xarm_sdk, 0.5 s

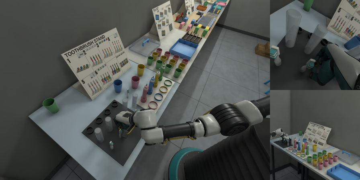R 703 -143 4, 11 13 -98, 77 -64 0, 6, tips 18 31 106, 18 61 108, 6 43 70, -10 40 62, -21 39 56. Base. Camera 659 130 643, -2 -65 -76, -100 -6 8
arm.set_servo_cartesian([702.7, -142.5, 4.4, -179.9, -10.0, 50.2])
arm.set_gripper_position(52)
arm.move_thumb(17.7, 31.2, 106.3)
arm.move_index(17.9, 60.9, 108.1)
arm.move_middle(6.3, 43.4, 70.3)
arm.move_ring(-9.8, 40.1, 62.4)
arm.move_little(-21.0, 39.3, 56.4)
base.move(0.0, 0.0, 0.0)

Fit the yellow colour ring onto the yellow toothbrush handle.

arm.set_servo_cartesian([694.8, -156.5, 114.0, -179.9, -10.1, 59.8])
arm.set_gripper_position(26)
arm.move_thumb(18.0, 32.9, 105.2)
arm.move_index(18.9, 57.9, 106.1)
arm.move_middle(6.3, 43.4, 67.3)
arm.move_ring(-9.8, 41.2, 60.2)
arm.move_little(-21.3, 40.5, 54.5)
